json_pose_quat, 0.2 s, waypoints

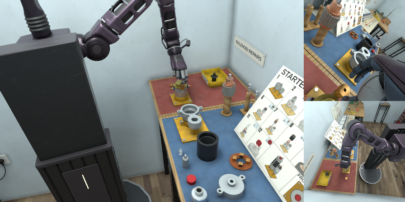R 75 -502 137, 0 0 -100, -100 6 0, 34, tips 12 16 104, 20 63 106, 5 63 105, -8 34 55, -18 33 50. Base. Camera -776 -179 645, 81 -16 -56, -27 -96 -11
{"arm": {"position": [0.075, -0.502, 0.137], "rotation": [0.001, -0.687, 0.727, -0.001], "gripper": 0.034, "thumb": [0.012, 0.016, 0.104], "index": [0.020, 0.063, 0.106], "middle": [0.005, 0.063, 0.105], "ring": [-0.008, 0.034, 0.055], "little": [-0.018, 0.033, 0.050]}, "base": [0.000, 0.000, 0.000]}

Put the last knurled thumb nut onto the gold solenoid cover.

{"arm": {"position": [0.108, -0.501, 0.145], "rotation": [0.002, -0.859, 0.513, -0.001], "thumb": [0.013, 0.016, 0.104], "ring": [-0.008, 0.034, 0.056], "little": [-0.017, 0.033, 0.050]}}
